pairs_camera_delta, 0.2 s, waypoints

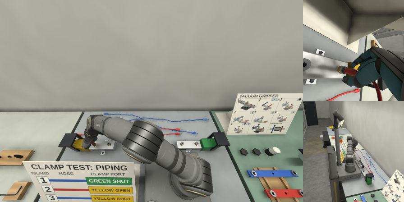R -347 244 595, -20 36 91, -60 69 -40, 15, tips 13 20 104, 13 59 105, 5 36 63. Base. Camera 700, 0 -66 -75

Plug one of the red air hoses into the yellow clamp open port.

position x=-2 y=-6 z=-6 rotation rx=-2.5 ry=+3.5 rz=+6.9 grip=+1 thumb thumb_x=-1 thumb_y=+1 thumb_z=+0 index index_x=+0 index_y=-1 index_z=+0 middle middle_x=+0 middle_y=+1 middle_z=+4 | base forward=+0 left=+0 turn_left=+0.0
